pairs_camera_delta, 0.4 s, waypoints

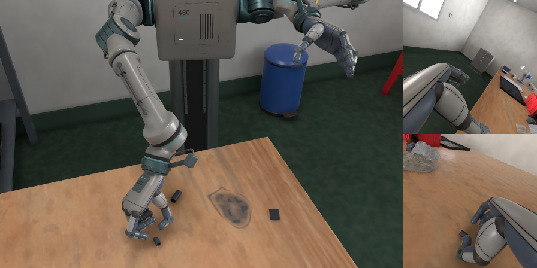R -101 217 878, 24 91 34, -75 39 -54, 12, tips 18 26 104, 18 69 105, 7 36 86, -8 31 78, -18 32 70. L 265 -158 889, -32 82 -48, -93 -19 30, 93, tips 15 10 122, 21 -103 119, 4 -105 123, -13 -106 119, -28 -102 98. Camera 746, 0 -77 -64

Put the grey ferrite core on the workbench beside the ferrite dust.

R: position x=-3 y=+4 z=+2 rotation rx=-0.1 ry=+0.0 rz=+0.2 grip=+1 thumb thumb_x=+0 thumb_y=+0 thumb_z=+0 index index_x=+0 index_y=+0 index_z=+0 middle middle_x=+0 middle_y=+0 middle_z=+0 ring ring_x=+0 ring_y=+0 ring_z=-1 little little_x=+1 little_y=+0 little_z=+0 | L: position x=+0 y=+0 z=+0
